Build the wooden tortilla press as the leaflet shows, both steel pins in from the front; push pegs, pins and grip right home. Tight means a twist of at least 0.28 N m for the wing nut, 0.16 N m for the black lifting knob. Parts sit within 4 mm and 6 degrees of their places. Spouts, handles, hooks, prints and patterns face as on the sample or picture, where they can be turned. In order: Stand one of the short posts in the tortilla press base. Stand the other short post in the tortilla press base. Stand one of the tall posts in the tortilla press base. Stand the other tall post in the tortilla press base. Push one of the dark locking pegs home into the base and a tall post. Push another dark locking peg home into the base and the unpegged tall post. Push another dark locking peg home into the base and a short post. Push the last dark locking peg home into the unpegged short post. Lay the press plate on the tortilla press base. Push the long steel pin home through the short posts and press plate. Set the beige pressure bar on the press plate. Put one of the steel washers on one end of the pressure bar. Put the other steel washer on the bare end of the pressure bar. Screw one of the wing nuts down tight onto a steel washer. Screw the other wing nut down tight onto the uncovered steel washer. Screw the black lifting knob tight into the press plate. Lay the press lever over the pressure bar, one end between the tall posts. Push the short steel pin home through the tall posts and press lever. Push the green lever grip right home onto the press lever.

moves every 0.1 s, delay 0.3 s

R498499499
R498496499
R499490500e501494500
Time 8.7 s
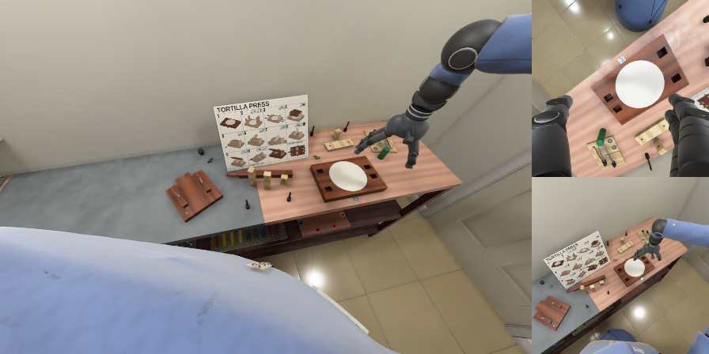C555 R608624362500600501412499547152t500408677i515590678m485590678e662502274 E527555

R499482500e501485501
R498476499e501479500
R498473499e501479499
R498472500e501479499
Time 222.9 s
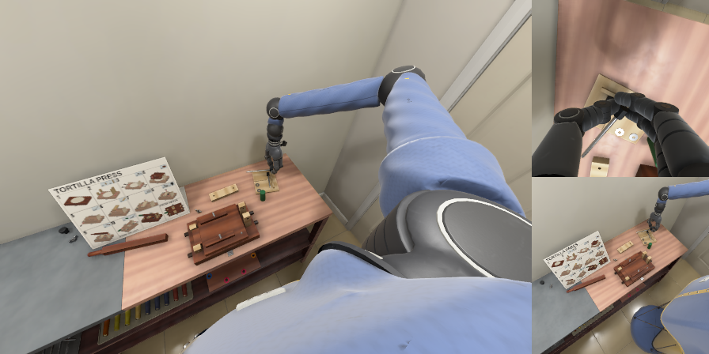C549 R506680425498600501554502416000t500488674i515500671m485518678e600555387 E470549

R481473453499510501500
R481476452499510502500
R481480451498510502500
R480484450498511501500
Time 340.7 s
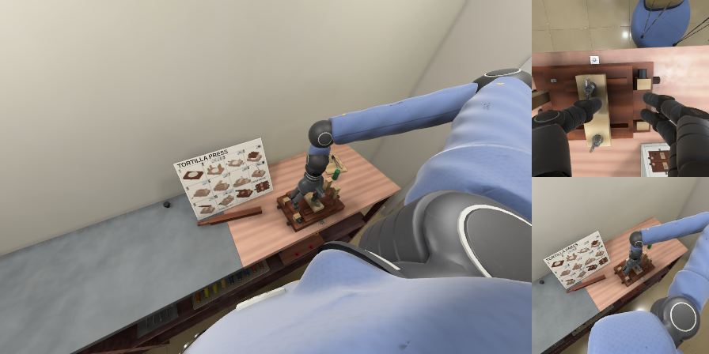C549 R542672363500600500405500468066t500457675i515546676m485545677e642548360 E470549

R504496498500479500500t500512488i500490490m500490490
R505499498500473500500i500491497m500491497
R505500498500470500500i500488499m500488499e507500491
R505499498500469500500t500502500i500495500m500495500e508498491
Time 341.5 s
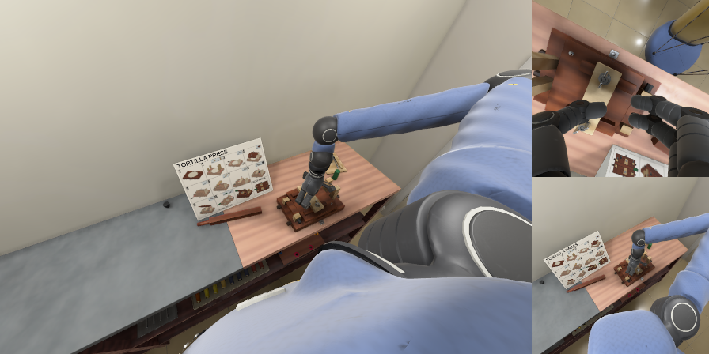C549 R545669363500600500437500423032t500469658i515523660m485523660e645548355 E470549

R506500498500469500500t500504500
R505500498500468500500t500501499i500498499m500498499
R505499498500468500500t500502500i500500501m500499500
R505499498500468500500t500502499i500498499m500498499
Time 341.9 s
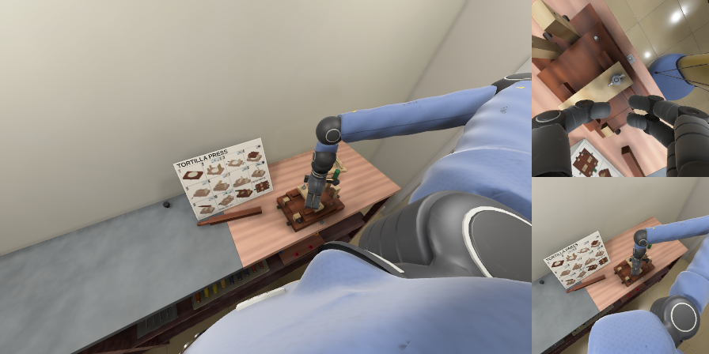C549 R548669362500600500481500402023t500475659i515520660m485520660e648549352 E470549

R506499498500468500500t500501500i500500501m500501500
R506499498500469500500e509501490
R505499498500469500500t500500501e509500491
R505499498500468501500e509501489
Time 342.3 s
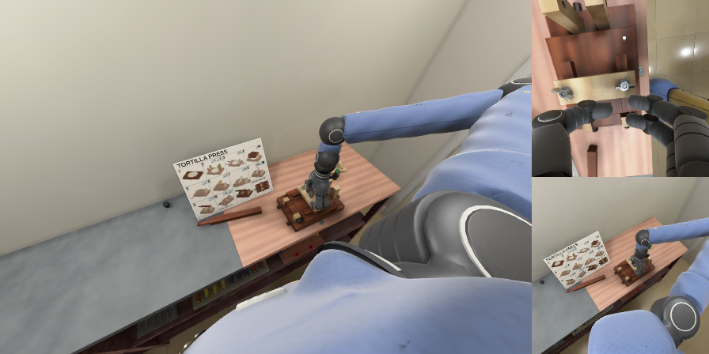C549 R550669362500600500530500405019t500478658i515520660m485519660e650550350 E470549

R505499498500468500500
R505499498500469500500
R505499498500471500500
R505499498500474500500
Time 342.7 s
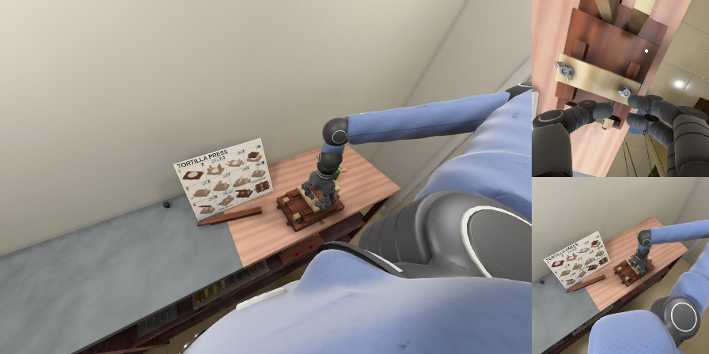C549 R553670362500600500572500430019t500478659i515520660m485520660e653550346 E470549

R503499498500479500500
R501499499500485500500
R500499499t500503499i500498499m500499500
R500499498501498500500t500502500i500499500
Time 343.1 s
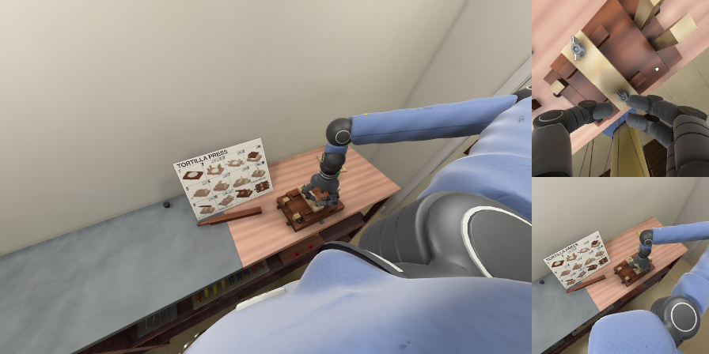C549 R556670362500600500595500469019t500478659i515520660m485520660e655551344 E470549

Rt500502499i500498499m500498500
Rt500499500i500499500m500499500
R499498499i500500499
Ri500501500
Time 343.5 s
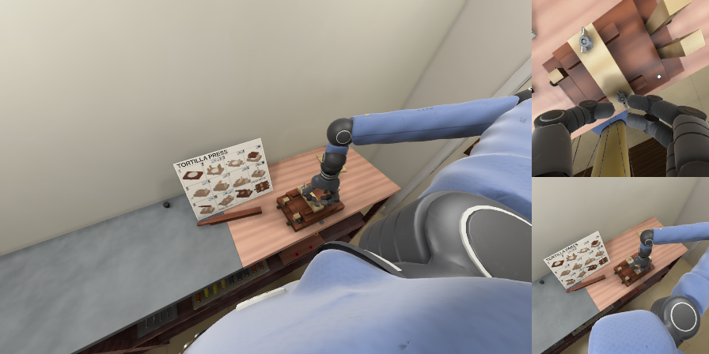C549 R556670362500600500598500482016t500480658i515519660m485519660e656551343 E470549

R500498499500498500500
R500499499499485501500t500501500
R500499499499471501500
R500499499500465500500
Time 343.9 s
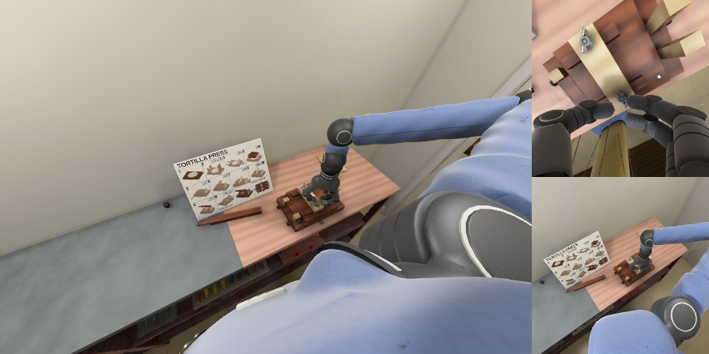C549 R556670362500600500599500483017t500479658i515518660m485519660e656551343 E470549

R500499498500467500500
R499505498500480500500
R500512499500493500500
R500515499
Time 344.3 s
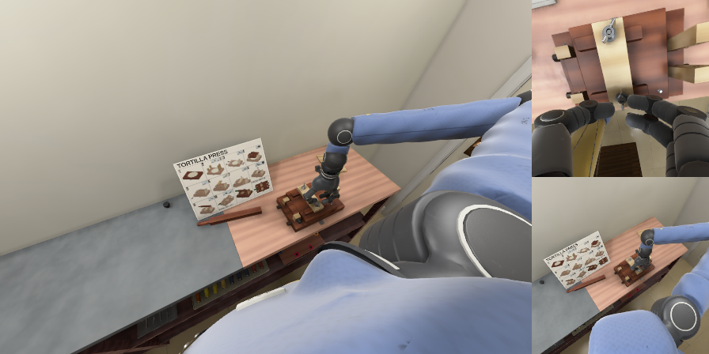C549 R556670362500600500598500519016t500480658i515519660m485519660e656552342 E470549

R500514499
R500509499
R500504499t500504500i500496500m500496500
R499501499
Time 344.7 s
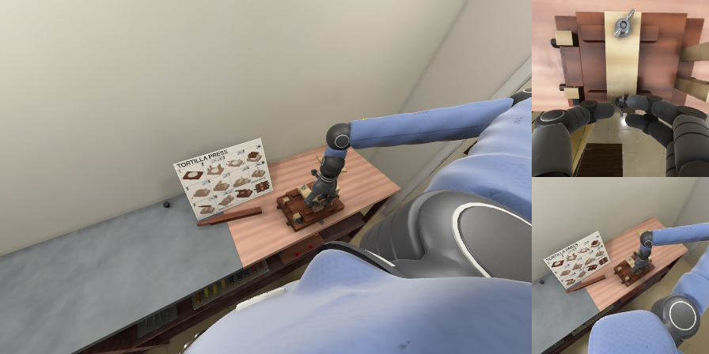C549 R557676362500600499593500537016t500480658i515519660m485519660e655552344 E470549

Rt500504500i500495500m500496500
Rt500503500i500495500m500496500
Rt500498500i500495500m500496500
Rt500499500i500500499m500501500
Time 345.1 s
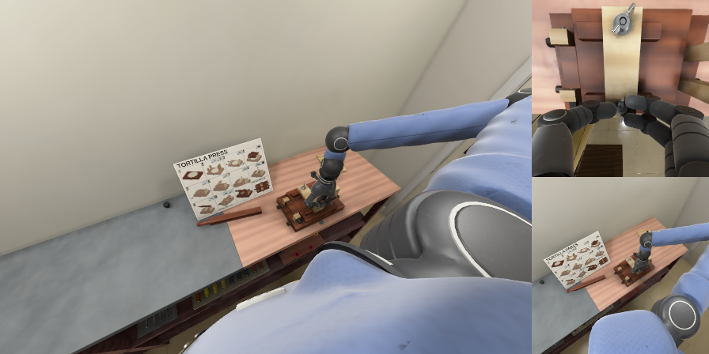C549 R557678362500600499593500537009t500484658i515516660m485515660e654553345 E470549

Rt500506496i500496497m500496497
Rt500514492i500491494m500491494
Rt500517489i500486492m500486492
Rm500487493
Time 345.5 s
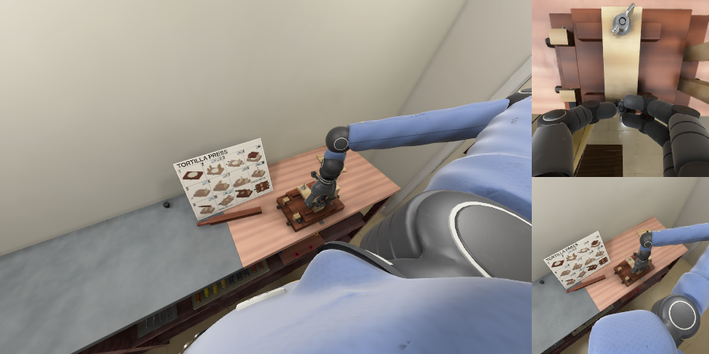C549 R557678362500600499593500537008t500483658i515513660m485514660e654553344 E470549

Rt500516490i500486492m500486493
hold
hold
R500498498501512500500
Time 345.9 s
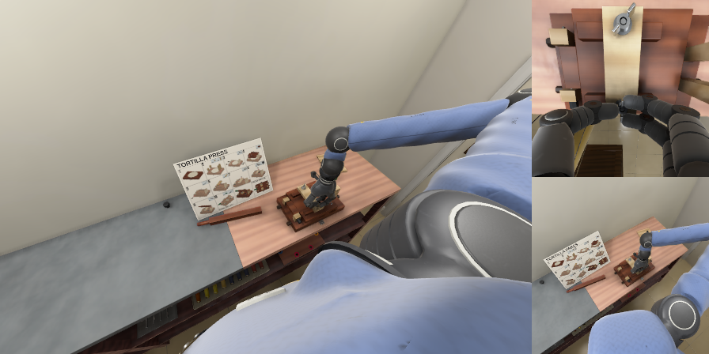C549 R557678362500600499593500537003t500486657i515512659m485512659e655553344 E470549

R500498498501523500500
R500498497501526499500
R499498497501527499500
R499498497500527499500
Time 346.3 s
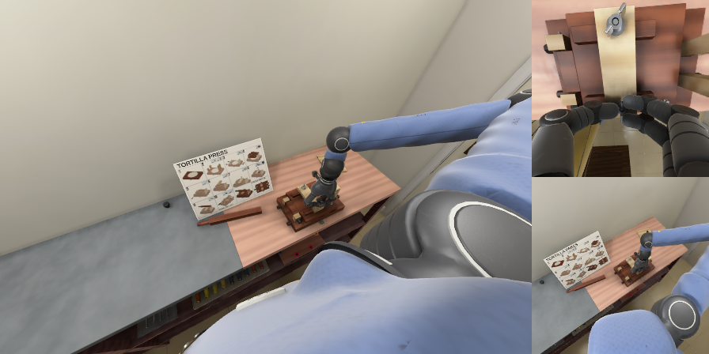C549 R557678362499600500597501525003t500486657i515512659m485513659e655553344 E470549

R499498498500527500500
R499498498501527500500
R500498499501526499500i500488493m500484491
R500498499500520499500
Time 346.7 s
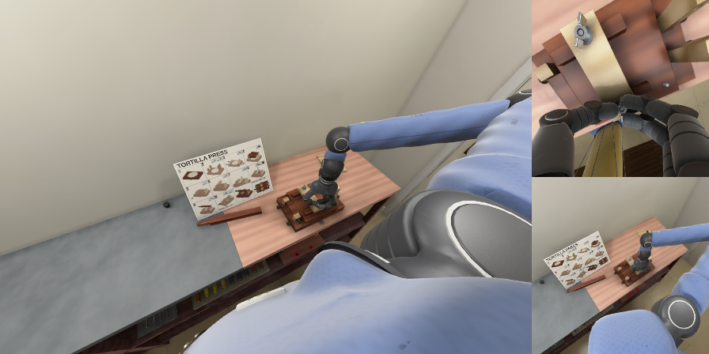C549 R557678362500600500599500485003t500486658i515511659m485514660e655553344 E470549

R499499499500513500500e501497499
R499499499501510500500i500490494m500482489
R499499499501510499500
R499499499500510499500
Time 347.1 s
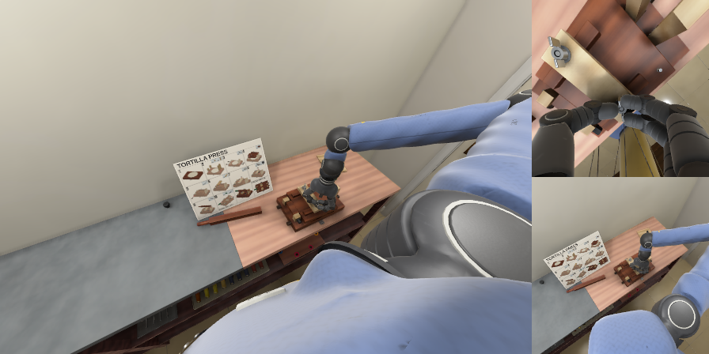C549 R557678362500600500589500454004t500486658i515509659m485515660e655553344 E470549

R499499499500510500500
R499499499501510500500
R499499499501510499500
R499499499500510499500i500492495m500479489
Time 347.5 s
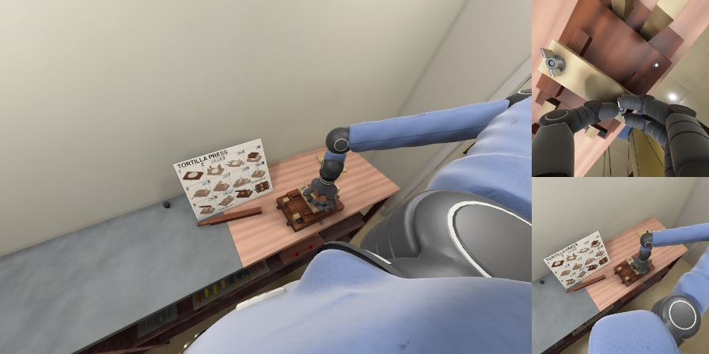C549 R557678362500600500581500442004t500486658i515508659m485517660e655553344 E470549

R499499499500500500500
hold
hold
hold
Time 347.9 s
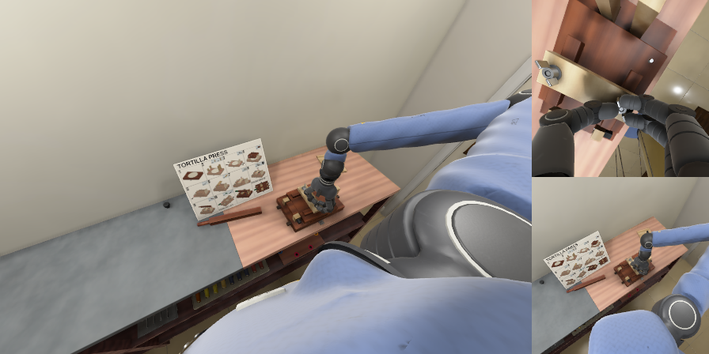C549 R557678362499600500574501433004t500486658i515508659m485517660e655553344 E470549

hold
R499499499500502499500
R499499499500506499500
R499500499500509499500
R499500500499507499500i500493496m500479488
hold
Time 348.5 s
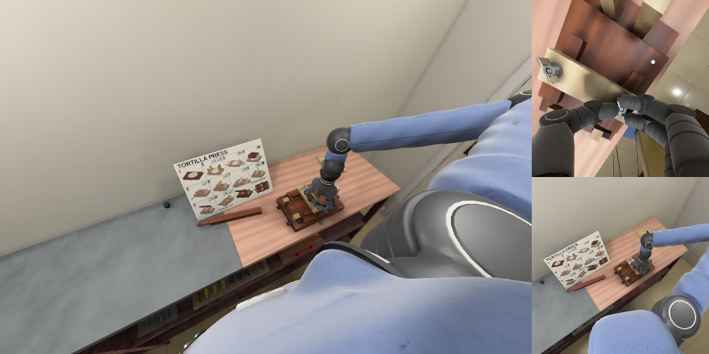C549 R557678362499600501576501435004t500486658i515508659m485516660e655553344 E470549

R499500499500502499500
hold
hold
R499500500500494500500t500516490m500478487
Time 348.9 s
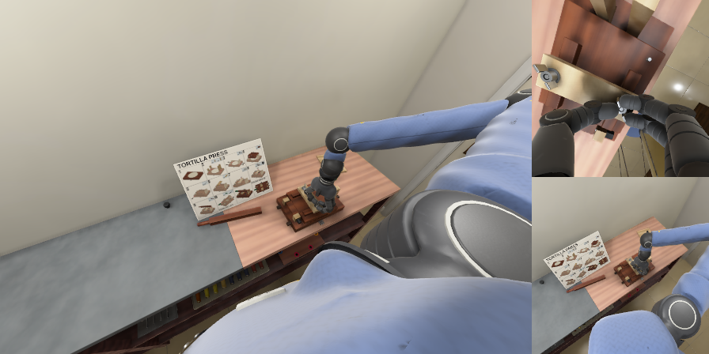C549 R557678362500600500571500429004t500486658i515508659m485517661e654553345 E470549

R498501500500487500500t500512493i500495498m500483491
R498500500500487499500t500504498i500498499m500494498
R499500499500490499500t500499500i500499500m500501501
R499497499500494500500t500497500i500501499m500503500
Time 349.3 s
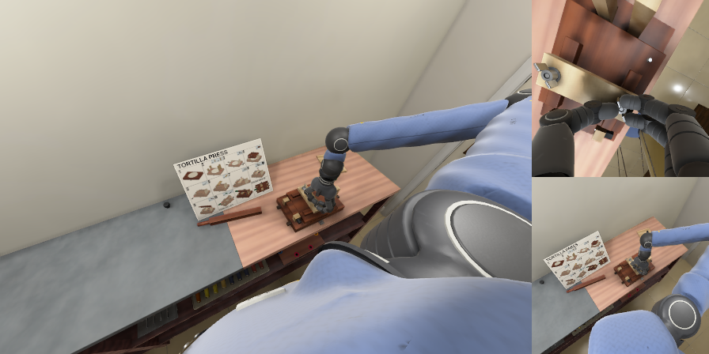C549 R557678362500600500574500433004t500486658i515508659m485517660e654553345 E470549

R499493499t500496500i500502499m500504500
R499486498t500495500i500503499m500505500
R499482498t500492501i500512500m500507500
R500487498m500504500
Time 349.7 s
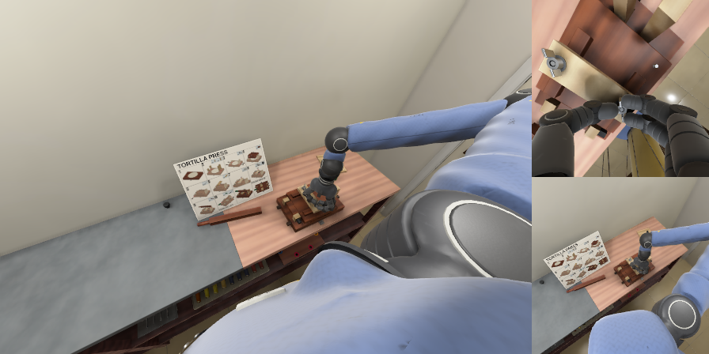C549 R556678362500600500584500445006t500485658i515510659m485517661e654553345 E470549

Ri500508501m500501499
Rt500498500
hold
Ri500501501m500500501
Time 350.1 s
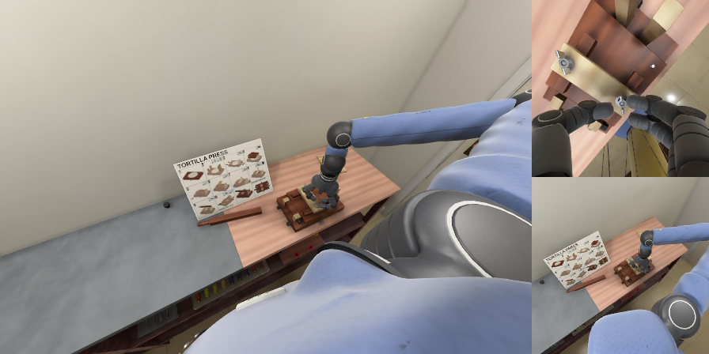C549 R556673362500600500584500445022t500477658i515520659m485524661e656553343 E470549

Rt500492508i500508508m500508508
Rt500473519i500529518m500528518
Rt500454520i500552519m500551518
Rt500446509i500556508m500555508
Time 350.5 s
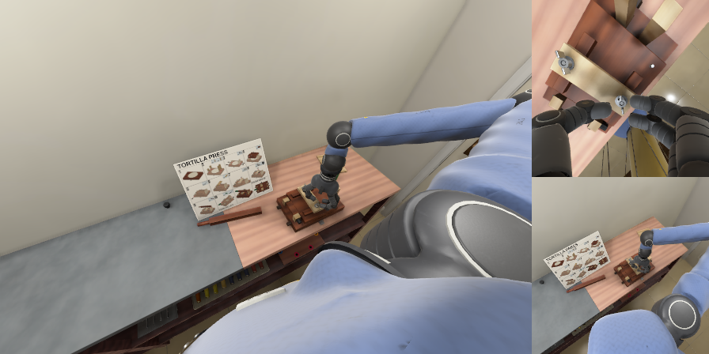C549 R556673362500600500584500445025t500476658i515523660m485523660e655553343 E470549

Rt500462500i500537500
Rt500478496i500518497m500518497
hold
hold
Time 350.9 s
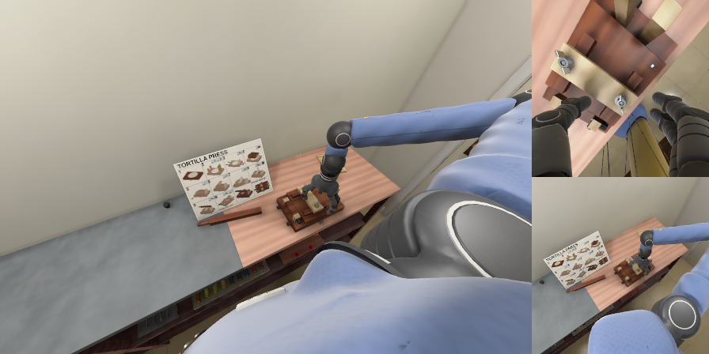C549 R556673362500600500584500445102t500439680i515563681m485563681e655553343 E470549

R491490499t500504500i500496500m500495500
R481480500501499500500t500513500i500488500m500487500
R472471501501499499500i500488500m500488500
R465466500501499499500t500510499i500489499m500489499
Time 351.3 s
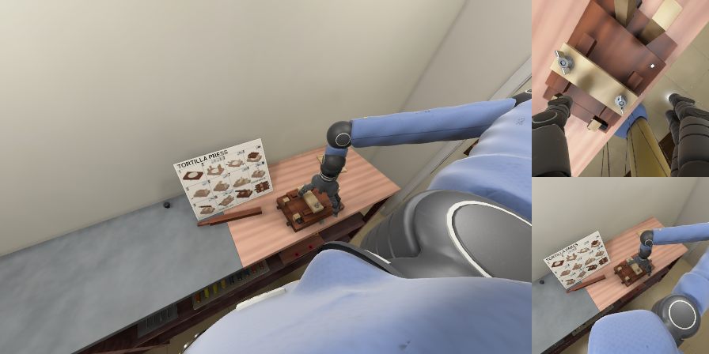C549 R556673362500600500584500445152t500409677i515591678m485590678e655553343 E470549

R459465501501499499500t500506500i500489500m500489500e468484534
R457468501501499499500t500506500i500489500m500488500e463479537
R454474501501498499500t500506500i500488500m500488500
R450482500501498499500t500507500i500489500m500488500
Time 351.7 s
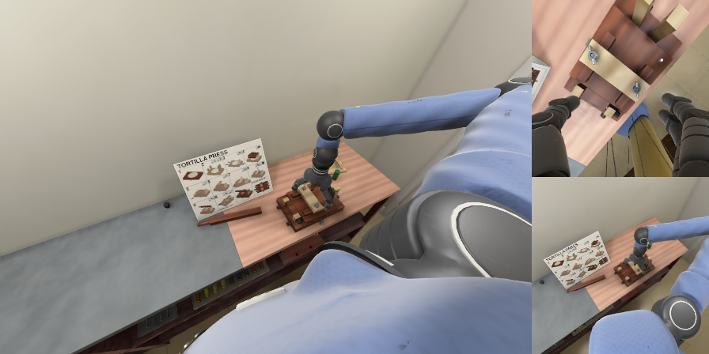C549 R545661363500600502584501446132t500422677i515577678m485576678e647550354 E470549

R448489501501498499500t500507500i500488500m500488500
R447494501501498500500t500508500i500488500m500488500e443489534
R447497501502498500500t500509500i500488500m500488500
R448499501502498500500t500509500i500488500m500488500
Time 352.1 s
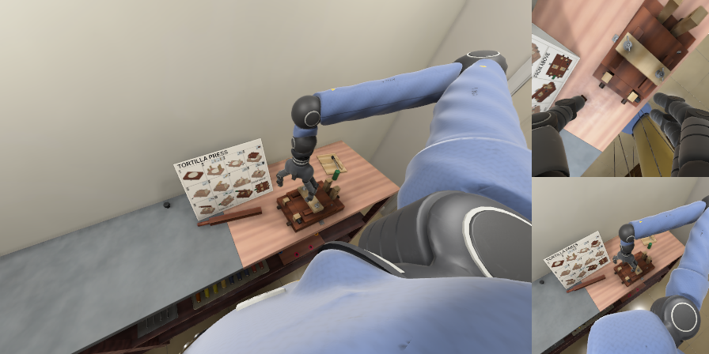C549 R527651364502600503586500448112t500429677i515564678m485563678e625541373 E470549

R447499500501498500500t500510500i500488500m500488500e443494522
R449498501502498500500t500510500i500488500m500488500e444481518
R449498501t500509500i500488500m500488500e444481514
R449498500501498500500t500511500i500488500m500490500e444482510
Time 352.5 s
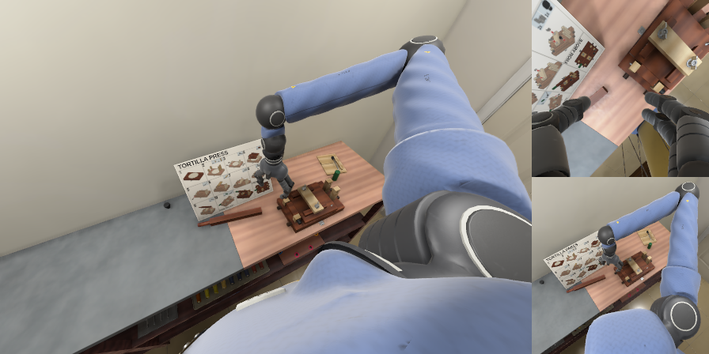C549 R501650365503600505587500451084t500440677i515548678m485546678e597538389 E470549

R450499500502498500500t500512500i500495500m500495500e442478506
R449498501502498500500t500512500i500495500m500497500e444482504
R449498501t500512500e449489502
R448500501501498500500t500504499i500495499m500495499e445484498
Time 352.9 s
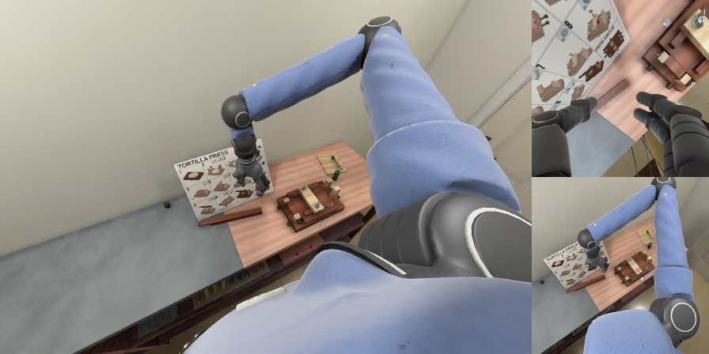C549 R479649366504600507588500453058t500452677i515533678m485532678e569528396 E470549

R447499502502498500500t500502500i500499500m500499500e444483495
R446498501502498500500t500505499i500497499m500498499
R447499500502498500500t500515497i500491498m500492498e450496493
R447499501502498500500t500503500i500501500m500501500e446485487
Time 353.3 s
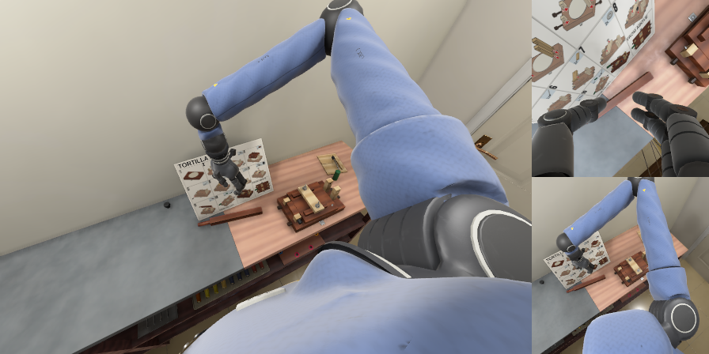C549 R456650368505599509590500456040t500466677i515528678m485529678e541519397 E470549

R447498502502498500500i500504501m500503501e447487485
R447498501502498501500e454498487
R446499501502498501500
R447499501502498500500
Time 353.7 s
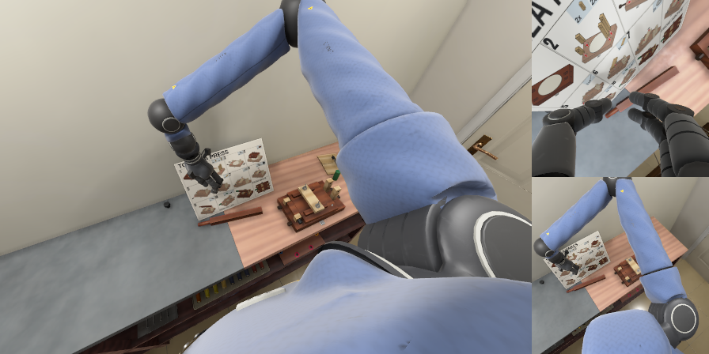C549 R432649369506599512591500458026t500475675i515523677m485524677e516514392 E470549

R447501501502498500500
R448506500502498500500
R450515500502498500500e455517482
R454523501502499500500e456522481
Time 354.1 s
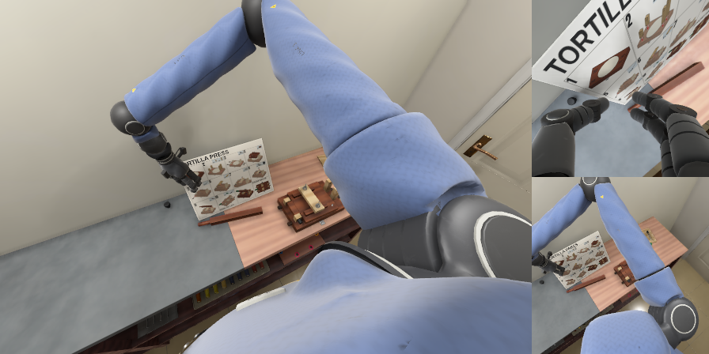C549 R408649371506599514592500461036t500470676i515528678m485528678e495514386 E470549

R461532500502499500500e461529483
R467540500e466534485
R471544500502499501500e470538486
R473545500502498501500e473546487
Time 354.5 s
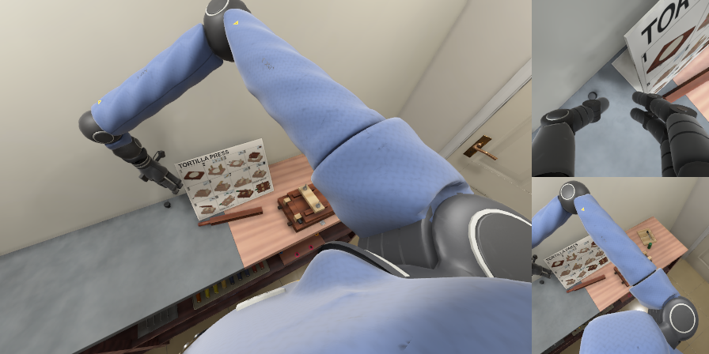C549 R387656372507599516593499463036t500470676i515529678m485528678e474520378 E470549

R476543500e477544487
R479539500502499501500e479538486
R485531500
R491523500
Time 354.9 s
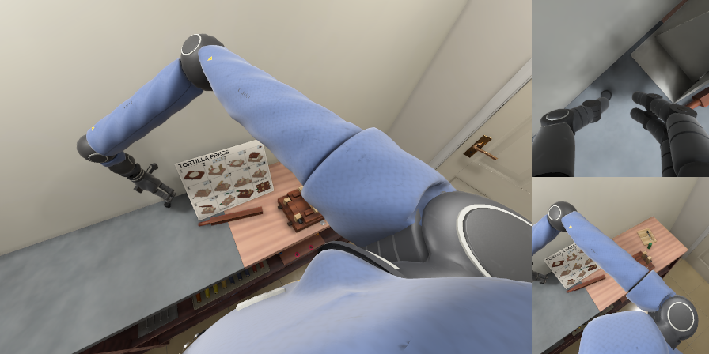C549 R373675373508598517594499465036t500470676i515529678m485528678e460537371 E470549

R496514500
hold
hold
R501499499
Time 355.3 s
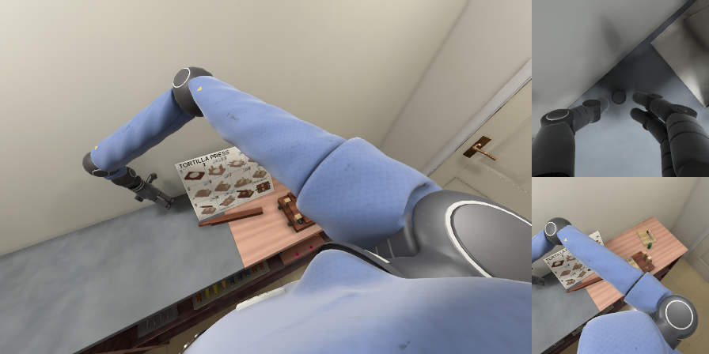C549 R366690374508598518594499465036t500470676i515529678m485528678e453550366 E470549

hold
hold
R501500499
hold
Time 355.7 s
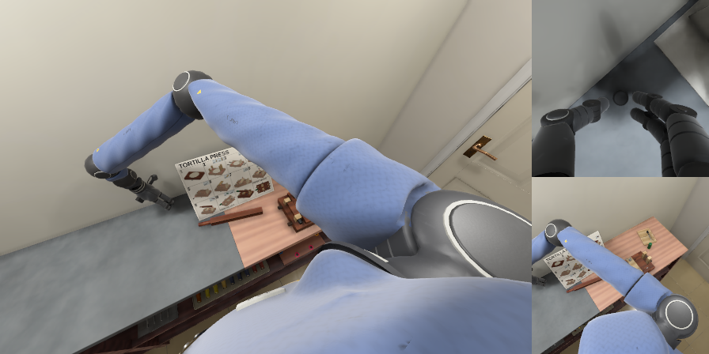C549 R365691374507598519594500466036t500470676i515529678m485528678e452551366 E470549

R501499499
hold
hold
R500505501
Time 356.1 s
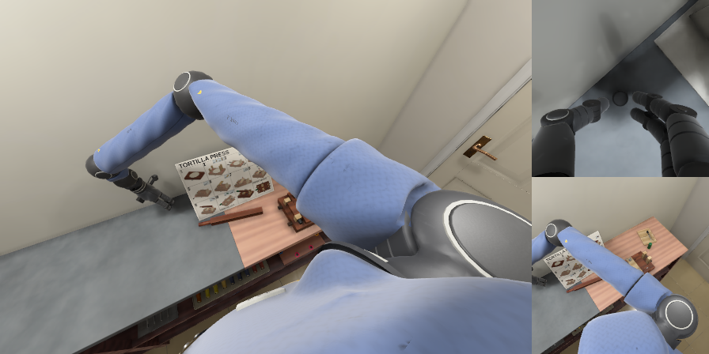C549 R366692374507598519594500466036t500470676i515529678m485528678e453551366 E470549

R500511503
R500513503
R500511502500499500500
R500506500
R500501499500500500500
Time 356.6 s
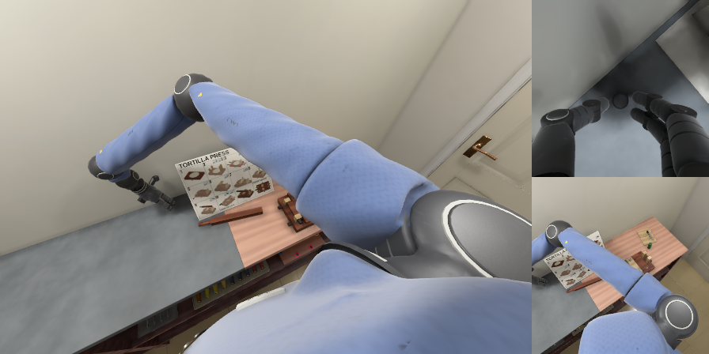C549 R365694375507598519594500466036t500470676i515529678m485528678e452553366 E470549

hold
Rt500505500i500495500m500496500
hold
Rt500505500i500495500m500496500
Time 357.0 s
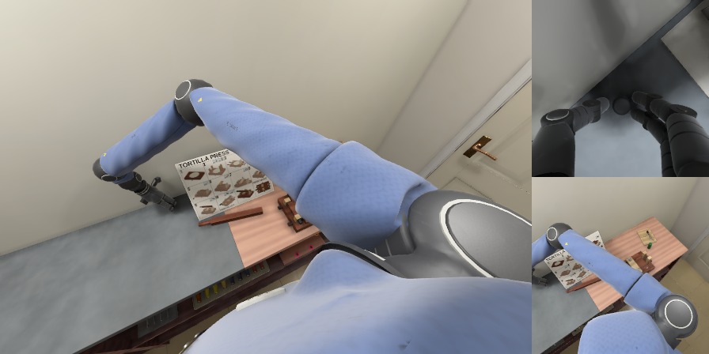C549 R366698376507598518594500466036t500470676i515529678m485528678e452556365 E470549

Rt500505500i500495500m500496500
Rt500505500i500495500m500496500
Rt500505500i500495500m500496500
Rt500499500i500500499m500496500
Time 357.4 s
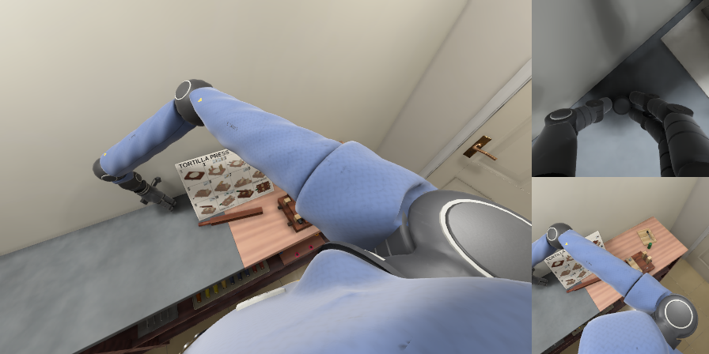C549 R366698376507598518594500466026t500475676i515524678m485524678e452556365 E470549

Ri500500499m500495500
Rt500503499i500497499m500499500
Rt500508498i500494499m500499499
Rt500506499i500496500m500501500
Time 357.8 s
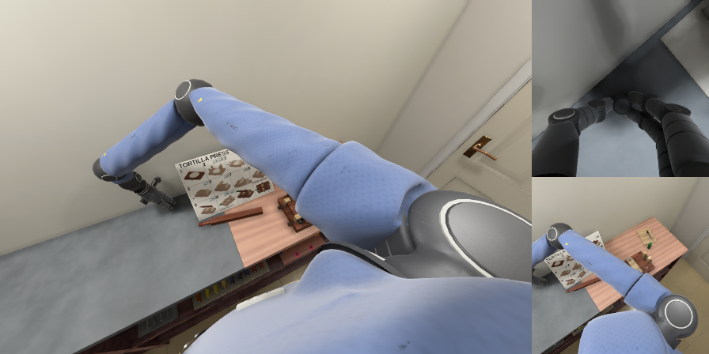C549 R366698376507598518594500466022t500477677i515522678m485520678e452556365 E470549

Ri500496499m500499499
Rt500505499m500497499
Rt500505498
hold
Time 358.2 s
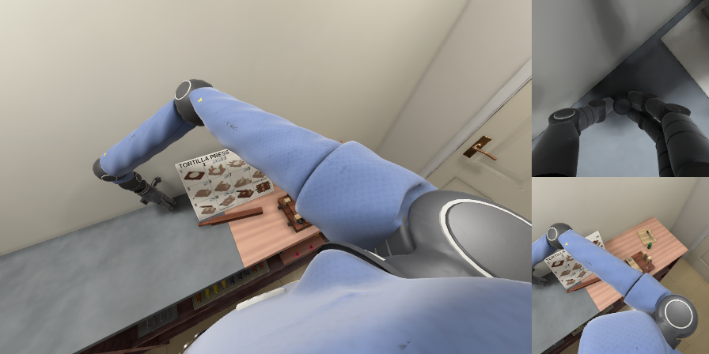C549 R366698376507598518594500466020t500478677i515521678m485521678e452556365 E470549

R501493498i500495498
R502483496
R507478491
R517481482
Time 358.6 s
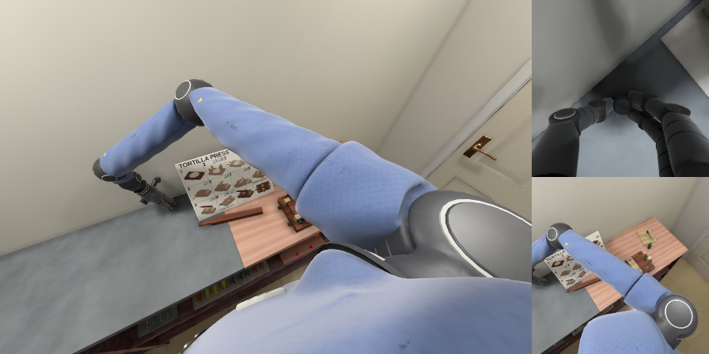C549 R366698376507598518594500466020t500479677i515521678m485521678e452556365 E470549

R524477482500501500500t500506498
R527466490500502499500i500494499m500497499
R528457498500502499500
R528454499499502499500
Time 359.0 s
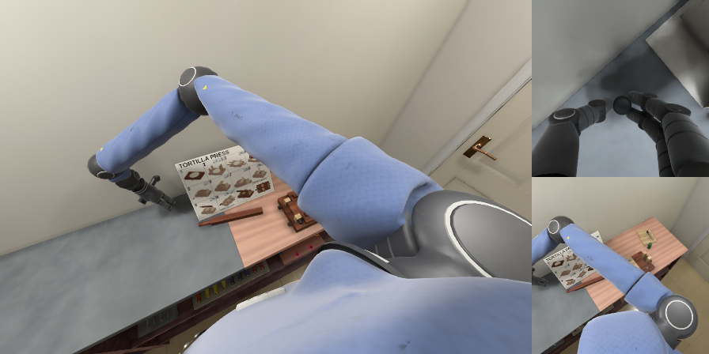C549 R371689370506598519594500466020t500479677i515521678m485520678e456549369 E470549

R529455499499502499500i500494498
R530456499500502499500e527466511
R534460499500503499500e524456505
R540465499499503499500e528459506
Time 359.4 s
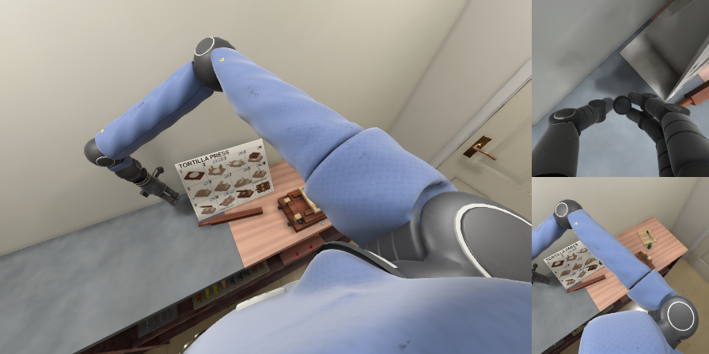C549 R383671369507598519593500464020t500479677i515521678m485520678e467536376 E470549

R545473499499503499500e535473512
R550484499499504499500e538487515
R551492500499504499500e540493516
R552497500499503499500e540496515
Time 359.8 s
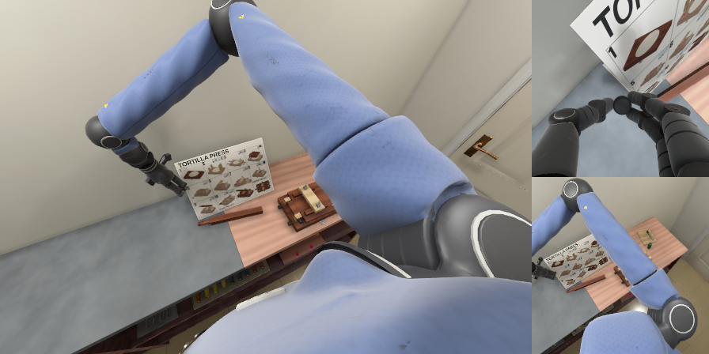C549 R399654369507598519592501460019t500479677i515521678m485520678e480516381 E470549

R552498499500503499500
R552499499500504499500
R553499498500504499500
R552499498500504499500e543498510
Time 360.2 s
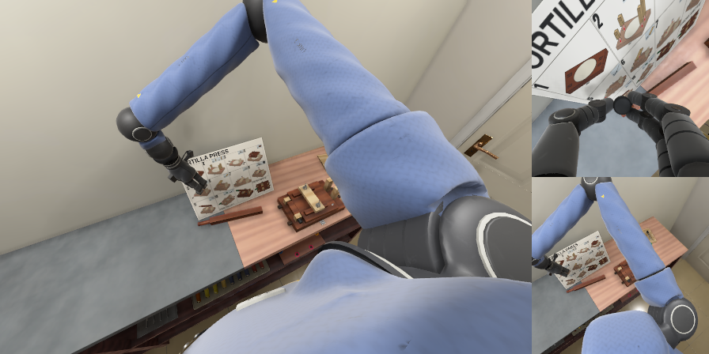C549 R422650369508598518590501456019t500479677i515521678m485520678e498511387 E470549

R552499499499503499500e543498508
R551498499499503499500e545499507
R551499498500504499500
R552499498500504499500
